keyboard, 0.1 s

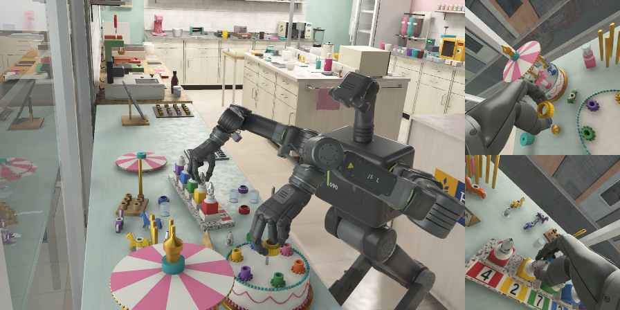R -77 600 1382, 0 100 0, -93 0 -38, 15, tips 15 29 125, 25 59 126, 6 59 125, -10 43 56, -22 42 51. L 105 496 807, 0 100 -1, 85 0 53, 31, tips 15 -22 124, 24 -69 125, 6 -69 125, -10 -43 56, -22 -42 51. Base. Camera 724, 2 35 94, 100 -5 0

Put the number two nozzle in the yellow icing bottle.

R> r1 z2 L> x14
